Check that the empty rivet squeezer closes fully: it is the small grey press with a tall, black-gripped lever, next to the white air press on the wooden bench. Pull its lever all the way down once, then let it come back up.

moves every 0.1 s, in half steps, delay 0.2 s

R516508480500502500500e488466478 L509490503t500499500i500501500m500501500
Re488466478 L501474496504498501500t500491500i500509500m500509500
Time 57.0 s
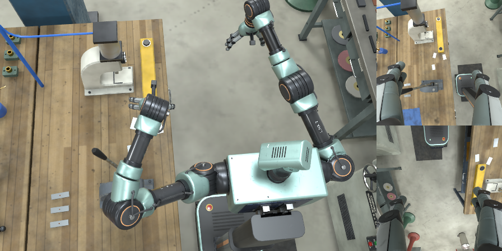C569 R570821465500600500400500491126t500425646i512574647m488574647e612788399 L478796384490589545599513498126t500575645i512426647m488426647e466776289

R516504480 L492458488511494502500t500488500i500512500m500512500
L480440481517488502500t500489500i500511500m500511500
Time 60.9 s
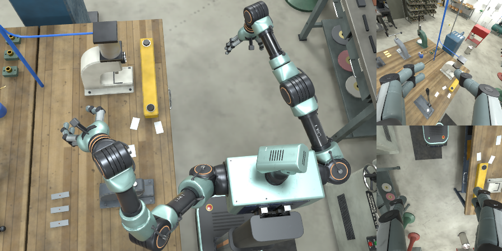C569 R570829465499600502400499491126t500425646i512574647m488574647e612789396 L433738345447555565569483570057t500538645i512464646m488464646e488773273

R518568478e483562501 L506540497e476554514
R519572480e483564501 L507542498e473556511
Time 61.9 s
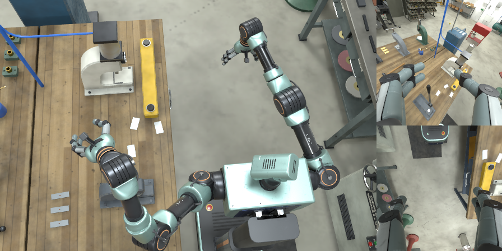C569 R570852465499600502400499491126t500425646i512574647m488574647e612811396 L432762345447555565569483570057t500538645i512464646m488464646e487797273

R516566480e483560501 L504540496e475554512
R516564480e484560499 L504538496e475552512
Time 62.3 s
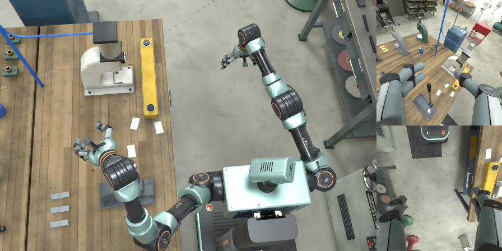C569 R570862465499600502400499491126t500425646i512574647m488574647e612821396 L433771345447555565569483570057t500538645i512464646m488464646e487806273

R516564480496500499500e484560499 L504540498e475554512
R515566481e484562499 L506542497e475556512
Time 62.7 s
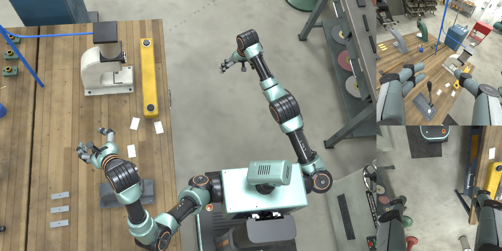C569 R570871465499600502400499491126t500425646i512574647m488574647e612830396 L432780345447555565569483570057t500538645i512464646m488464646e487815273

R515548481e485560502 L504524496e481538515
R515536484e485544502 L506516497e478530512
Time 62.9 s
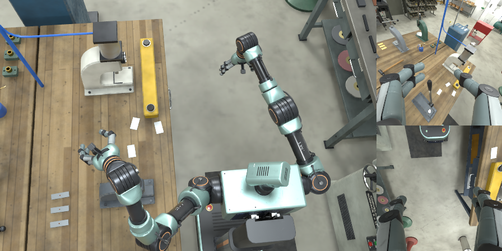C569 R570875465499600502400499491126t500425646i512574647m488574647e612835396 L433785345447555565569483570057t500538645i512464646m488464646e487820273

hold
hold
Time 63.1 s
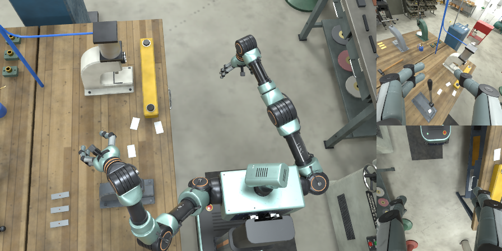C569 R571880464500600499400500491126t500425646i512574647m488574647e612840396 L433787345447555565569483570057t500538645i512464646m488464646e488823273

hold
hold
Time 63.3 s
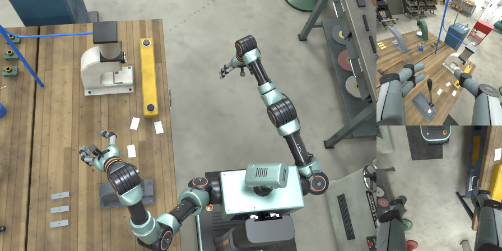C569 R571881464500600500400500491126t500425646i512574647m488574647e612841396 L433787345447555565569483570057t500538645i512464646m488464646e488824273

hold
R508506488
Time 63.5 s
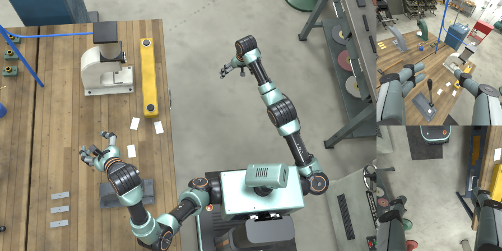C569 R571880464500600500400500491126t500425646i512574647m488574647e612840396 L433787345447555565569483570057t500538645i512464646m488464646e488824273

R508510488e484522499 L504504498
R509520487e484532499 L504512496e475526509
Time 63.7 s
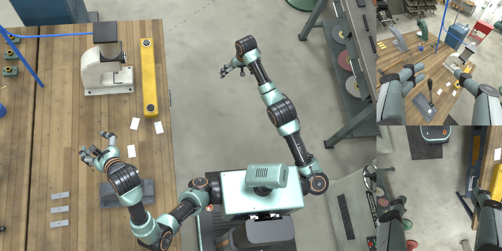C569 R571880464500600500400500491126t500425646i512574647m488574647e612841396 L433788345447555565569483570057t500538645i512464646m488464646e488824273

R509530487e484542499 L504524496e475538509
R509538487e484550499 L504532496e476546511
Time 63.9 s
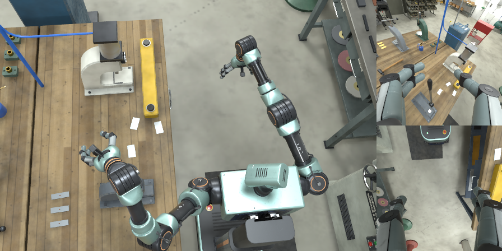C569 R571881464500600500400500491126t500425646i512574647m488574647e612841396 L433788345447555565569483570057t500538645i512464646m488464646e488824273

R508546488e484556499 L504540498e475554509
R508554488e484552496 L504548498e469562507
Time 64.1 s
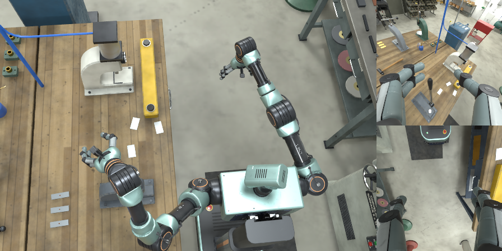C569 R571884464500600500400500491126t500425646i512574647m488574647e612843396 L433791345447555565569483570057t500538645i512464646m488464646e488827273

R508554488e484552496 L504550498e469564507
R511560483e484558499 L504548496e473562508
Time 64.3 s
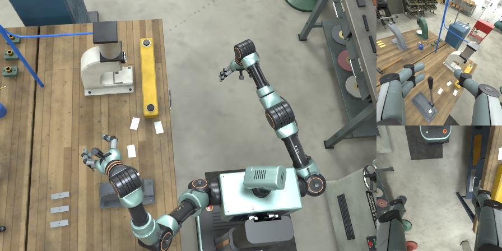C569 R571889464500600500400500491126t500425646i512574647m488574647e612848396 L433796345447555565569483570057t500538645i512464646m488464646e487831273

R515568481e486564500 L504546496e475560509
R516568482e486562500 L506544497e475558509
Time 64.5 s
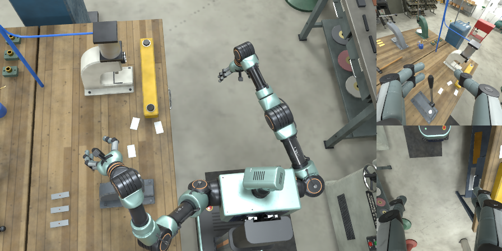C569 R570893465499600502400499491126t500425646i512574647m488574647e612852396 L433802345447555565569483570057t500538645i512464646m488464646e487837273

R516568482e486562500 L506544497e475558509
R514566483e484562499 L506544497e475558509
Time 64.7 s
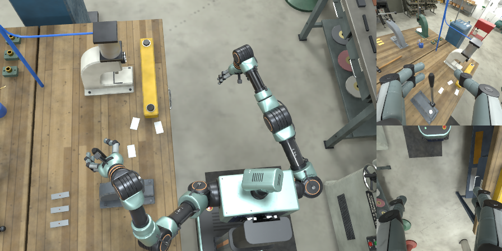C569 R570898465499600502400499491126t500425646i512574647m488574647e612857396 L432807345447555565569483570057t500538645i512464646m488464646e487842273

R512564481e484560499 L504544498e476556511
R512562481e486560500 L503542497e476556511
